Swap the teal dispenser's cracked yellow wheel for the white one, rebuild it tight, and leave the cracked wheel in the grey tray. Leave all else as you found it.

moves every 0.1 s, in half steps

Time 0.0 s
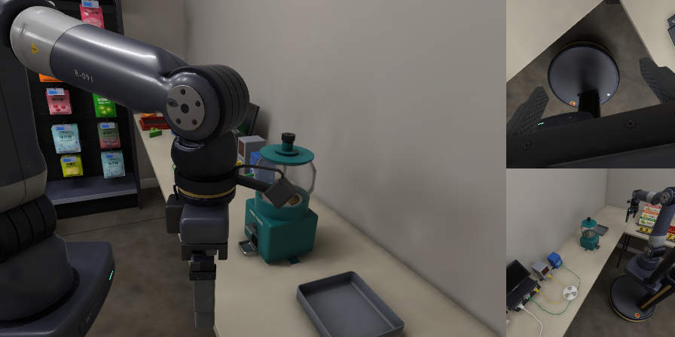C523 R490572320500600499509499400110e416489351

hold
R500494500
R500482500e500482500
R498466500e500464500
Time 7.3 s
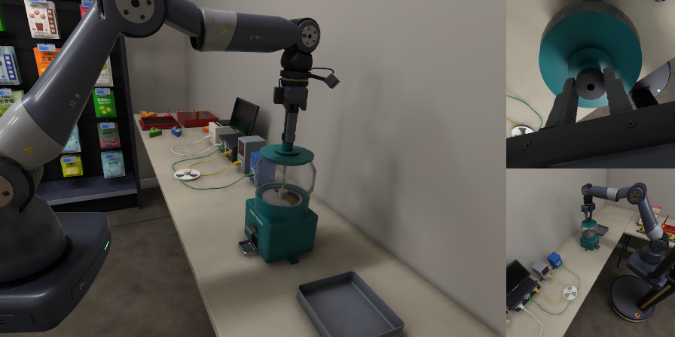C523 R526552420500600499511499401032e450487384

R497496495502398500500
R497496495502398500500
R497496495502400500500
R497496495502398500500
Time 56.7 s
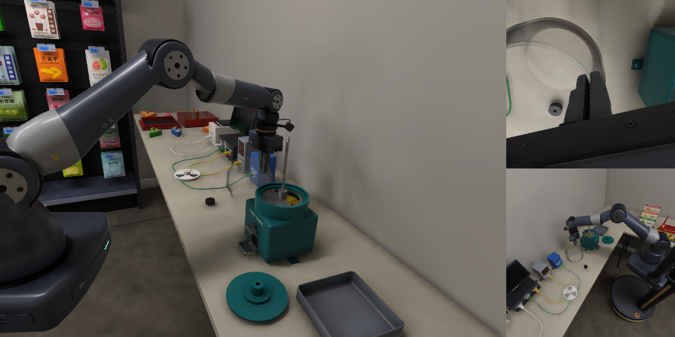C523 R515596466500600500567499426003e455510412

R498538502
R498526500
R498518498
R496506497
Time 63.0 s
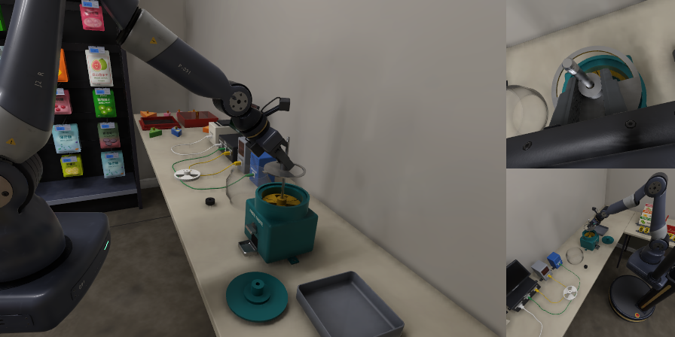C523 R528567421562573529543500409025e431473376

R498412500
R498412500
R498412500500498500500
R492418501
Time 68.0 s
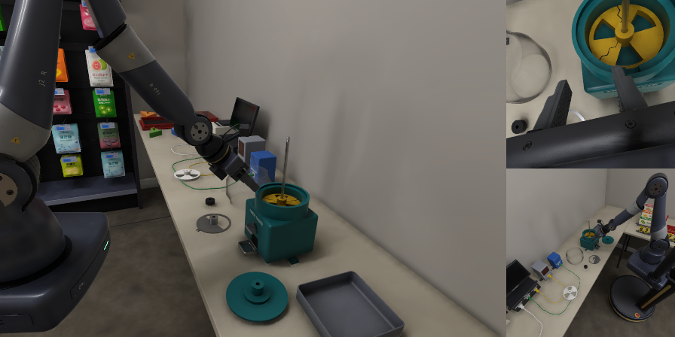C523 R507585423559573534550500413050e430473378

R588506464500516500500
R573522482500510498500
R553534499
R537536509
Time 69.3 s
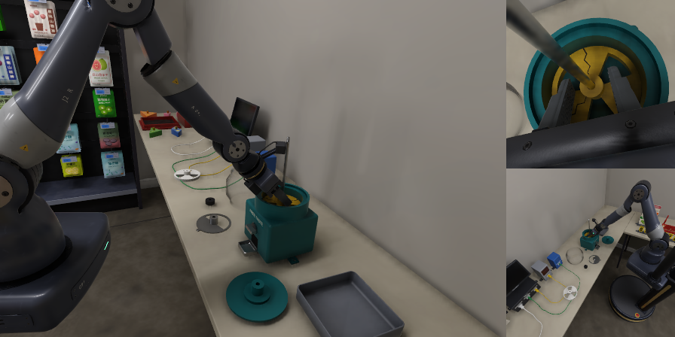C523 R528594421562573529543500410037e446483383

hold
hold
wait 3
R498498498500500500490
R498496498
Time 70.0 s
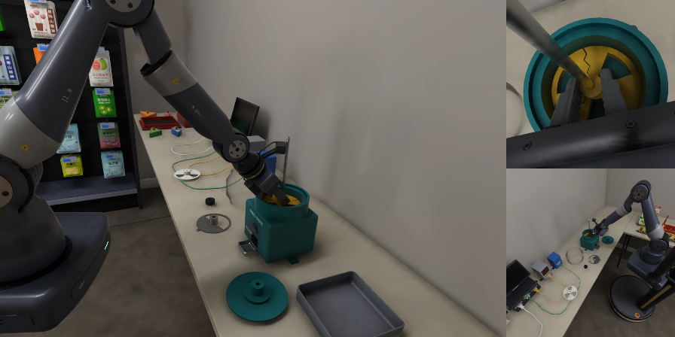C523 R528594421562573529543500410025e446483383

R498482500
R498466500
R498444498
R498428498
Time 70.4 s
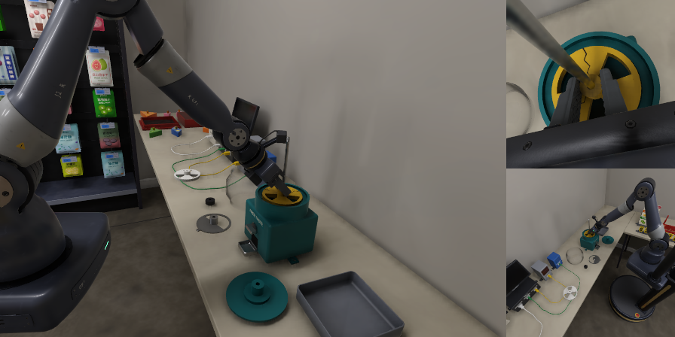C523 R528586421562573529543500410025e442480381

R498418498
R498414500
R498412500
R498414498
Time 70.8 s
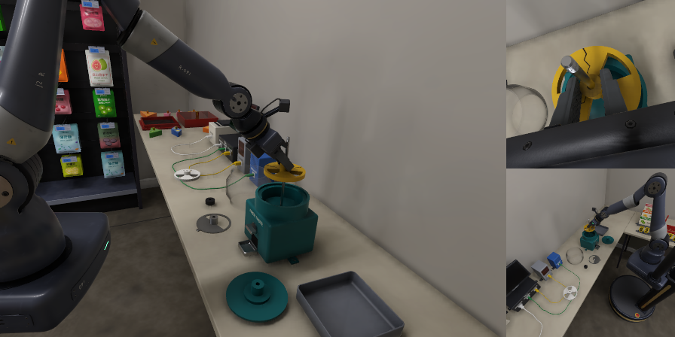C523 R528567421562573529543500410025e432474376

R498416498
R500420498
R500434500
R498454498
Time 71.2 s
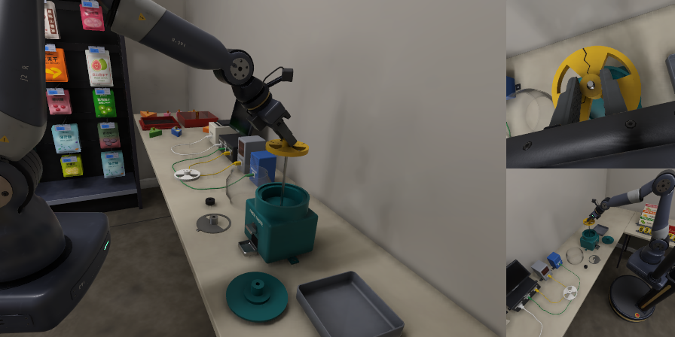C523 R528552421562573529543500410025e424470372

R498476498
hold
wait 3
R500500500
hold
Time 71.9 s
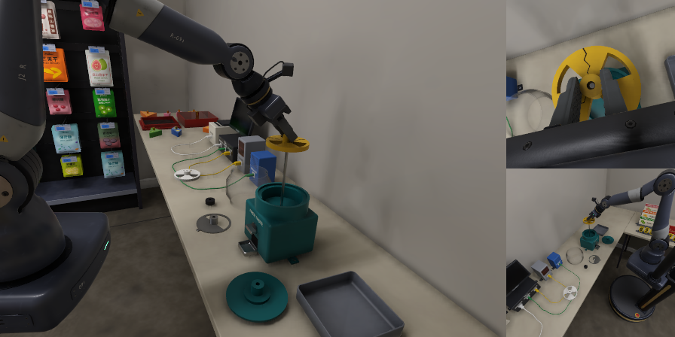C523 R528550421562573529543500409025e423470372

hold
hold
R498484500
R498466498
R501452494
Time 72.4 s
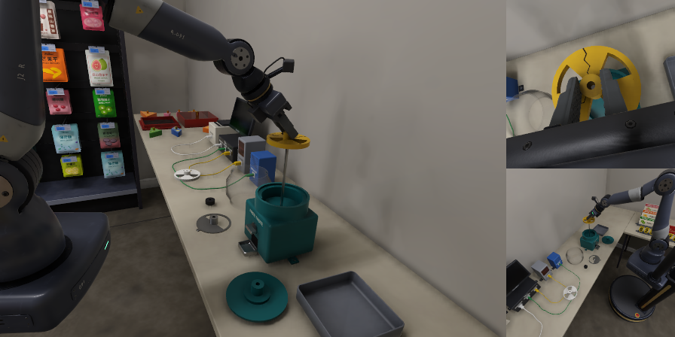C523 R528547421562573529542500409025e422469371

R506450485502502500500
R519466462500508500500
R535490438500514498500
R543520423500516498500
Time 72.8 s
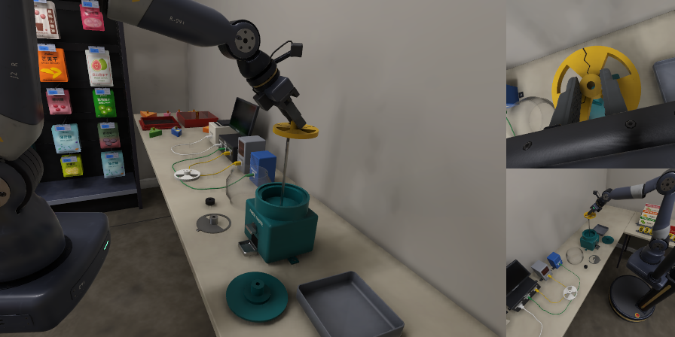C523 R532541414563573525537500407025e421469369

R544542417500518500500
R543558421500518500500
R541566425500516500500
R536570432500514500500
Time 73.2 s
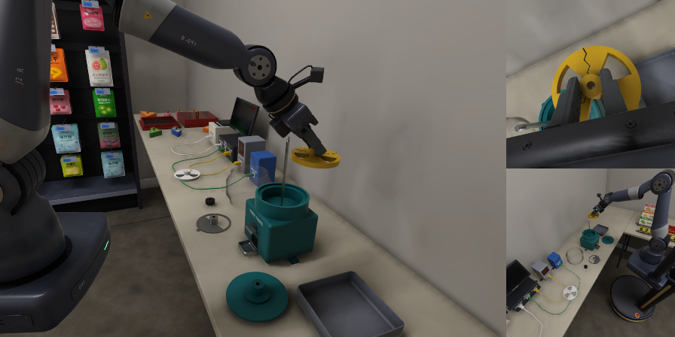C523 R542553397566573518526500403025e430472368

R533574434500514500500
R533580438498514500500
R530582442498512500500
R528582443500512498500
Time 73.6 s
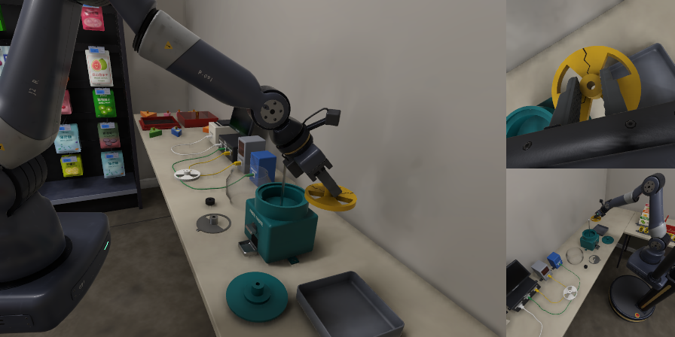C523 R549570384567573511516500401025e442477366

R528584443500512498500
R527586449500510500500
R525586451500508500500
R523588453500508500500
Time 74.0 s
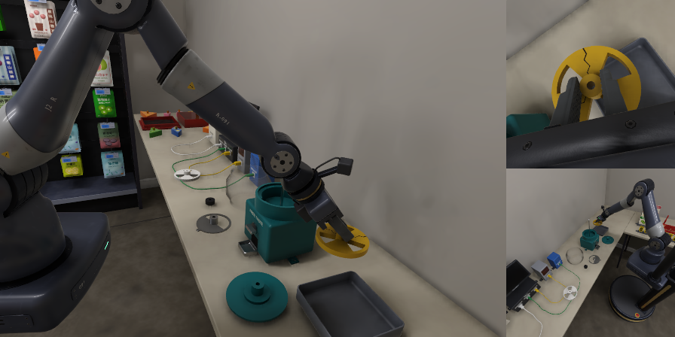C523 R556589372568573506508500400025e456487364

R522588455500508500500
R520584460500508500500
R517576464500506498500
R509554477500504498500
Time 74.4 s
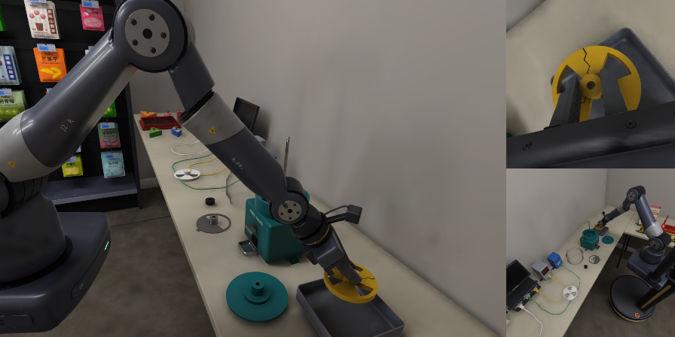C523 R561608364568573502503500400025e468499361

R502536486
R499516494
R498504498500500500500
hold
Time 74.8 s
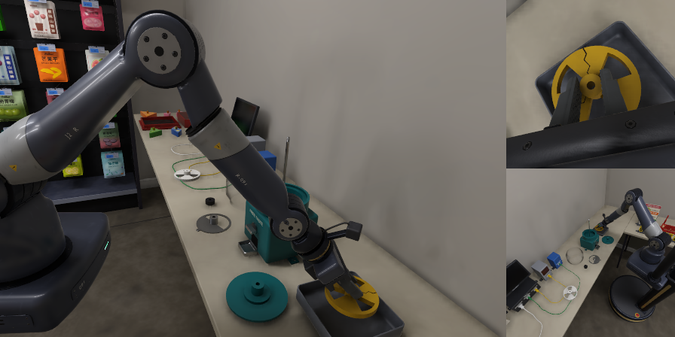C523 R561613362568573501502500400025e470503361

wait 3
R498496500
hold
R498496500
hold
hold
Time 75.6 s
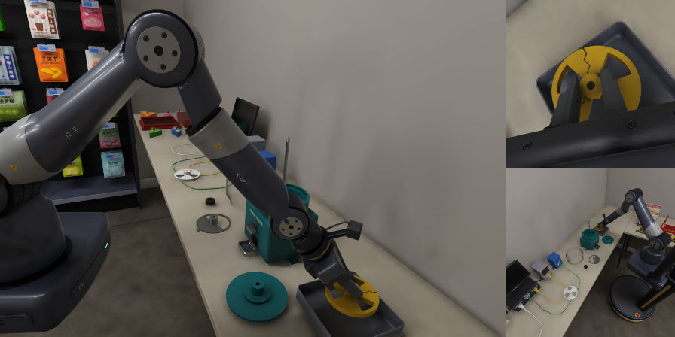C523 R561613362568573501502500400025e470503361

R494502487500502500500
R491508477500504500500
R492520483
R495530493
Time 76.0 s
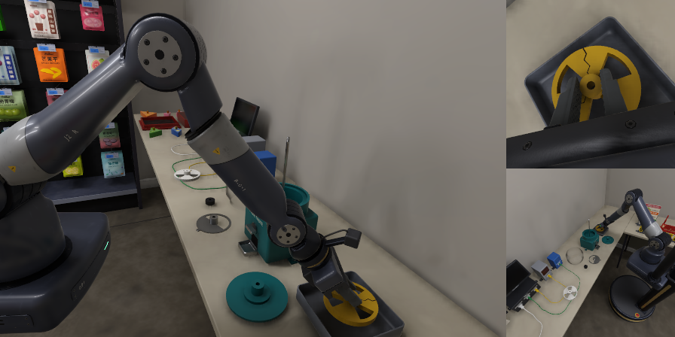C523 R560617359568573500500500400025e471504359

R498532498
R498532498
R498524498
R498516498
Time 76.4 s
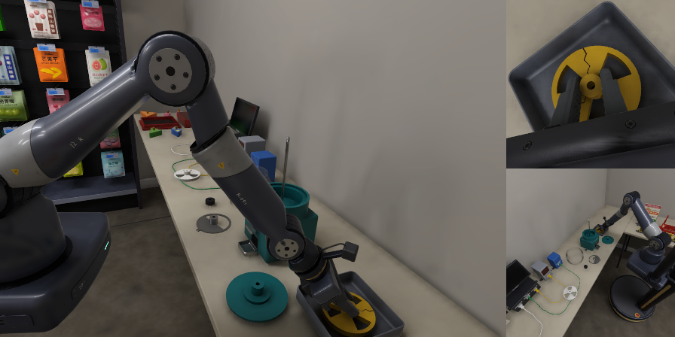C523 R560623359568573500500500400025e474509359

R498506500
hold
hold
R498500500500500500525
R498496500
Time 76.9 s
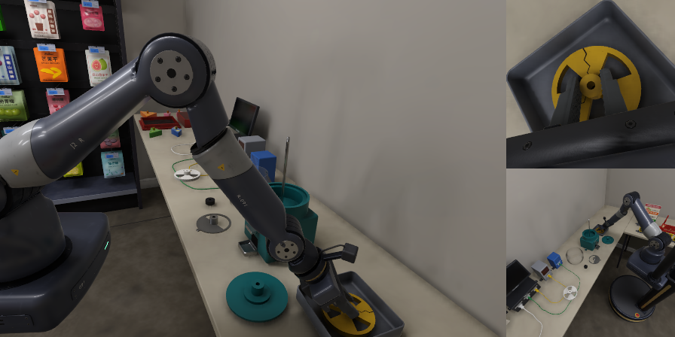C523 R560624359568573500500500400027e475509359

R498480500
R498458500
R498442500
R496434501
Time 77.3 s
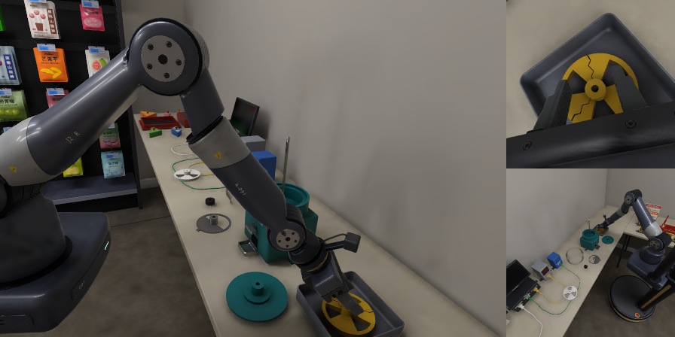C523 R560616359568573500500500400050e471504359

R484424510500498500500
R471414522500496500500
R453418536500494500500
R439426550500490500500
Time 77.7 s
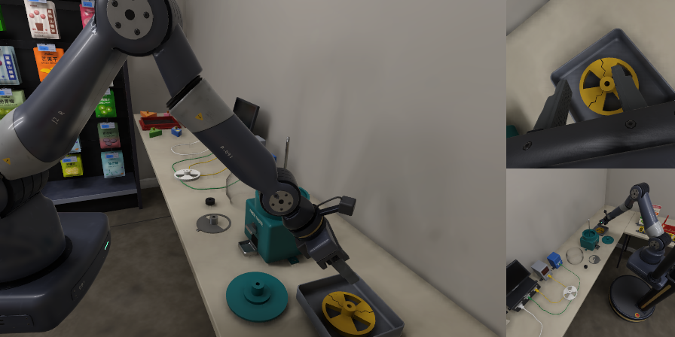C523 R554599364568573502503500400050e460491361

R431438559500488500500
R426448564500486500500
R426458568500486500500
R425464572500484500500
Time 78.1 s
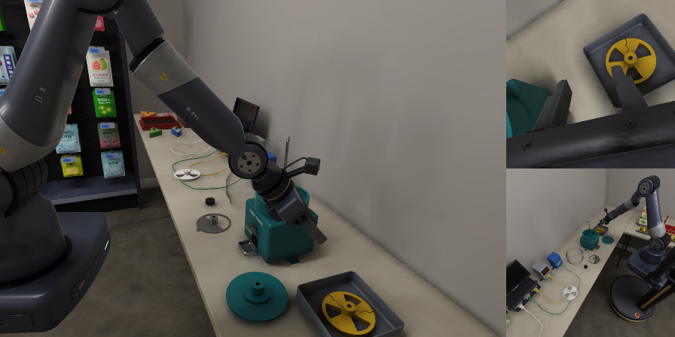C523 R539587378568573509513500401050e445479365

R425472576500482500500
R424478580500480500500
R424482582500480500500
R424484584500478500500
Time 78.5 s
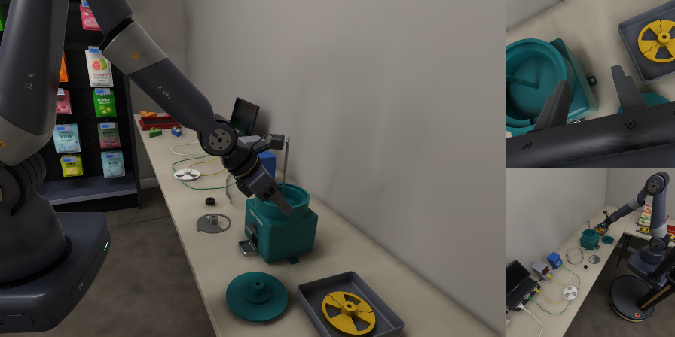C523 R523582394566573519527500404050e433473369

R426488585500478500500
R425492587500476502500
R425496589500476502500
R425500591500474500500
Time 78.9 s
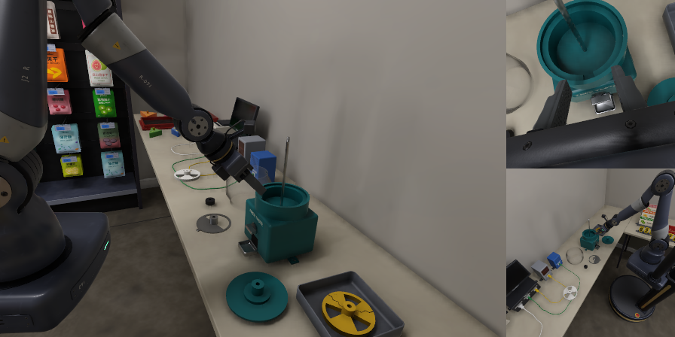C523 R507580413561573530544500410050e425470373

R427504591502474500500
R427506593502474500500
R429508593500472500500
R429512593500472500500
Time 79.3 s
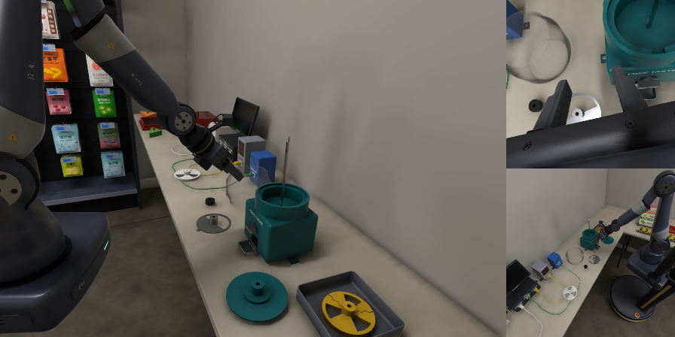C523 R492581432554573541561500421050e421470378

R430514593500474500500
R430516595500474500500
R432518594502474500500
R435520592502474500500
